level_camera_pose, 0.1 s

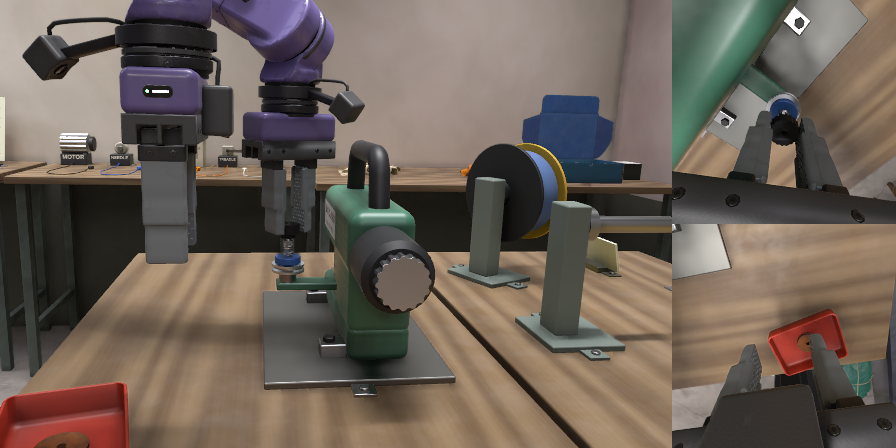R -122 98 427, 0 100 0, 14 0 -99, 48. L -52 126 649, 0 100 0, -81 0 -58, 25. Base. Camera 262, 1 19 98, 100 -3 0
R469524357500600500514500401048 L487531412500600500419500442025 B500500500

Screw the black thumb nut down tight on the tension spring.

L487531412500600500400500493000
